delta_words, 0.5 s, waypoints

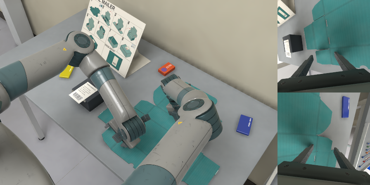R 223 997 630, 41 85 -34, 64 -53 -56, 89. L -109 997 637, -31 84 44, 64 53 -55, 93. Base. Camera 1038, -1 75 66, 100 1 0

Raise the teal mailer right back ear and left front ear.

R right 6 up 21 near 36 tipaway 12 tipleft 16 open 22 L left 9 up 21 away 36 tipnear 13 tipright 16 open 18 B500500500
